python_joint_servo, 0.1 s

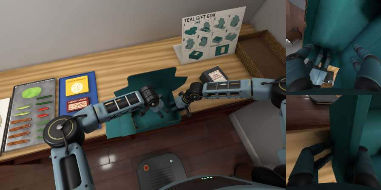R joints 85 41 -122 98 -89 42 144, 442 -133 886, 2 28 -96, 2 96 28, 3, tips 18 -6 125, 19 13 129, -19 13 129, -19 -6 126. L joints 83 23 -102 98 -99 60 103, 444 -21 980, 7 -27 -96, 90 44 -6, 89, tips 19 52 132, 19 -53 131, -19 -53 131, -19 53 131. Torso joints 818. Base. Camera 215 104 1681, 41 -8 -91, -23 -97 -2
right.servo_j([1.482, 0.722, -2.123, 1.705, -1.556, 0.725, 2.521])
right.gripper.move(0.003)
right.move_thumb(0.018, -0.006, 0.125)
right.move_index(0.019, 0.013, 0.129)
right.move_middle(-0.019, 0.013, 0.129)
right.move_ring(-0.019, -0.006, 0.126)
left.servo_j([1.444, 0.407, -1.779, 1.710, -1.731, 1.046, 1.802])
left.gripper.move(0.089)
left.move_thumb(0.019, 0.052, 0.132)
left.move_index(0.019, -0.053, 0.131)
left.move_middle(-0.019, -0.053, 0.131)
left.move_ring(-0.019, 0.053, 0.131)
torso.move(0.818)
base.move(0.000, 0.000, 0.000)

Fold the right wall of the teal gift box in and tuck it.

right.servo_j([1.473, 0.720, -2.124, 1.696, -1.554, 0.719, 2.512])
right.gripper.move(0.000)
right.move_thumb(0.018, 0.002, 0.122)
right.move_index(0.019, -0.016, 0.113)
right.move_middle(-0.019, -0.016, 0.113)
right.move_ring(-0.019, 0.014, 0.114)
left.servo_j([1.421, 0.348, -1.763, 1.647, -1.705, 1.007, 1.590])
left.gripper.move(0.090)
left.move_thumb(0.019, 0.053, 0.132)
left.move_index(0.019, -0.054, 0.131)
